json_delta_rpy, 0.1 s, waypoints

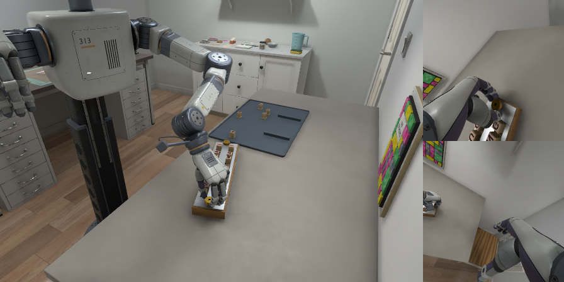R 469 -328 1262, 0 0 -100, 100 0 0, 96, tips 15 -12 123, 21 106 124, 4 106 125, -13 107 122, -28 104 102. L 637 -4 915, 0 0 -100, -100 8 0, 26, tips 16 -27 124, 24 -67 125, 6 -69 125, -10 -40 65, -22 -39 59. Base. Camera 1028 -415 1434, -59 63 -50, 73 69 1

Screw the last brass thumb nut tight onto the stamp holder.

{"right": {"position": {"x": -0.2, "y": 0.5, "z": -0.2}}, "left": {"position": {"x": 0.5, "y": -1.5, "z": -0.7}, "rotation": {"roll": -0.1, "pitch": 0.2, "yaw": 48.1}, "grip": 0.28, "thumb": {"thumb_x": -0.9, "thumb_y": -0.4, "thumb_z": 0.0}, "index": {"index_x": 0.0, "index_y": -0.5, "index_z": 0.0}, "middle": {"middle_x": 0.0, "middle_y": 2.5, "middle_z": 0.0}, "ring": {"ring_x": 0.0, "ring_y": 0.0, "ring_z": 0.2}, "little": {"little_x": 0.9, "little_y": 0.1, "little_z": 1.0}}, "base": {"forward": 0.1, "left": -0.2, "turn_left": 0.0}}
